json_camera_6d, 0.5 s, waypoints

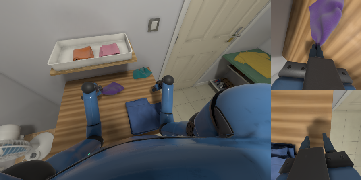R 188 -7 824, -14 26 96, 91 -35 23, 47. L -298 11 751, -11 11 99, 49 87 -4, 4. Base. Camera 1505, 0 -55 -84
{"right": {"position": [0.188, -0.007, 0.824], "rotation": [-0.399, -0.899, 0.183, 0.906, -0.355, 0.232], "gripper": 0.047}, "left": {"position": [-0.298, 0.011, 0.751], "rotation": [0.863, -0.482, 0.149, 0.492, 0.870, -0.037], "gripper": 0.004}, "base": [0.000, 0.000, 0.000]}

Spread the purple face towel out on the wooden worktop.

{"right": {"position": [0.188, -0.007, 0.823], "rotation": [-0.399, -0.899, 0.183, 0.906, -0.355, 0.231], "gripper": 0.047}, "left": {"position": [-0.327, 0.023, 0.726], "rotation": [0.909, -0.390, 0.150, 0.401, 0.915, -0.049], "gripper": 0.002}, "base": [0.000, 0.000, 0.000]}
